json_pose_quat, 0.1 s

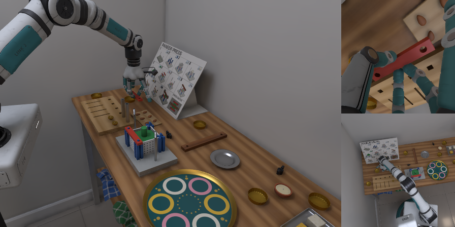R 527 477 906, 0 0 -100, -96 -29 0, 17, tips 0 -18 147, 95 -31 143, 9 13 146, -9 13 147, -94 -31 144. Base. Camera 393 -623 1416, 24 84 -49, 96 -26 3
{"arm": {"position": [0.527, 0.477, 0.906], "rotation": [0.000, -0.802, 0.597, 0.001], "gripper": 0.017, "thumb": [0.000, -0.018, 0.147], "index": [0.095, -0.031, 0.143], "middle": [0.009, 0.013, 0.146], "ring": [-0.009, 0.013, 0.147], "little": [-0.094, -0.031, 0.144]}, "base": [0.000, 0.000, 0.000]}

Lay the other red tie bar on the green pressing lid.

{"arm": {"gripper": 0.002, "thumb": [0.000, -0.004, 0.139], "index": [0.094, -0.030, 0.143], "middle": [0.005, 0.004, 0.141], "ring": [-0.004, 0.001, 0.140], "little": [-0.099, -0.032, 0.140]}, "base": [0.001, -0.001, 0.000]}
